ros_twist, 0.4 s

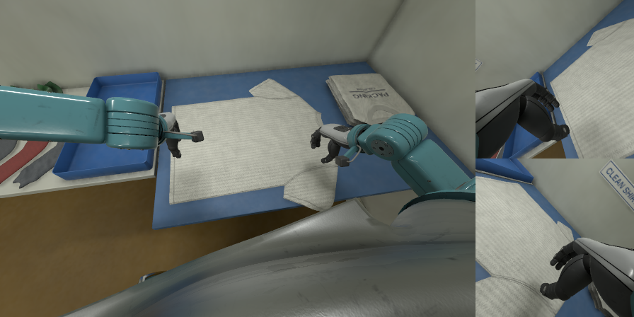R 318 -369 153, 1 0 -100, 100 -9 1, 41, tips 15 19 124, 21 74 125, 4 76 125. L 438 33 220, 1 0 -100, -100 9 -1, 41, tips 15 -19 124, 21 -74 125, 4 -76 125. Base. Head -20 58. Camera 112 -24 611, 50 -18 -85, -34 -94 0

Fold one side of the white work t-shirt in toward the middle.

right_twist: {linear: {x: -0.070, y: 0.006, z: -0.093}, angular: {x: 0.01, y: 0.00, z: -0.08}}
right_gripper: {position: 0.044}
right_thumb: {thumb_x: 0.000, thumb_y: -0.012, thumb_z: 0.002}
right_index: {index_x: 0.000, index_y: 0.009, index_z: 0.001}
right_middle: {middle_x: 0.000, middle_y: 0.007, middle_z: 0.002}
left_twist: {linear: {x: -0.046, y: 0.066, z: -0.155}, angular: {x: 0.00, y: 0.01, z: -0.08}}
left_gripper: {position: 0.044}
left_thumb: {thumb_x: 0.000, thumb_y: 0.012, thumb_z: 0.002}
left_index: {index_x: 0.000, index_y: -0.011, index_z: 0.002}
left_middle: {middle_x: 0.000, middle_y: -0.007, middle_z: 0.002}
cmd_vel: {linear: {x: 0.000, y: 0.000}, angular: {z: 0.000}}
head: {pan: 0.00, tilt: 0.00}
